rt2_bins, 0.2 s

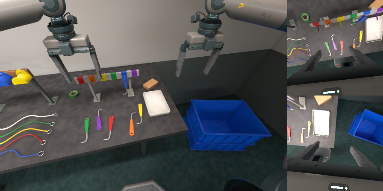R 537 -303 290, 0 0 -100, 0 -100 0, 128. L 569 176 293, 1 0 -100, 2 -100 0, 114. Camera 136 -13 590, 69 -11 -71, -16 -99 0

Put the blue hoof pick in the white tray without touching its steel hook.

0 128 128 128 128 128 128 0 132 104 121 132 108 141 41
